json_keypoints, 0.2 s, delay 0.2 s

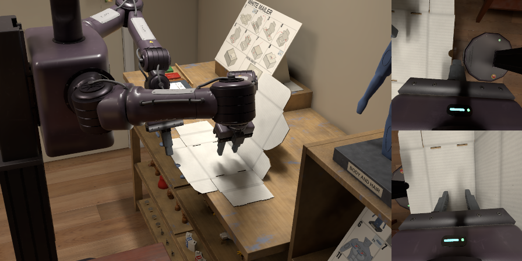R 493 -37 50, 0 37 -93, 100 0 0, 40. L 323 27 44, 5 -38 -93, -100 0 -5, 0. Base. Camera -90 -1219 829, 33 82 -48, 93 -37 1
{"right": {"points": [492.9, -81.6, 161.2, 462.7, -37.1, 49.8, 522.5, -36.9, 49.7]}, "left": {"points": [317.1, 71.7, 154.6, 312.7, 26.7, 43.0, 332.7, 26.7, 44.0]}, "base": [0.0, 0.0, 0.000]}

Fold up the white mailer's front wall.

{"right": {"points": [498.3, -71.9, 144.1, 468.7, -26.9, 32.8, 528.4, -26.7, 33.0]}, "left": {"points": [317.2, 70.1, 138.3, 312.5, 25.0, 26.7, 332.5, 25.0, 27.7]}}
